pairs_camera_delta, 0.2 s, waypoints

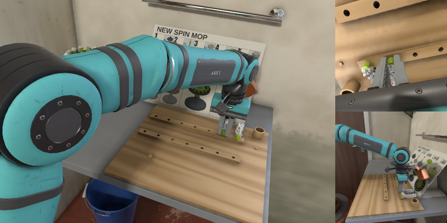R 184 63 833, -7 83 56, -94 -25 25, 13. Camera 545, 7 -83 -56

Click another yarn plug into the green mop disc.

position x=+2 y=-27 z=-19 rotation rx=-0.2 ry=+2.4 rz=+1.7 grip=-12
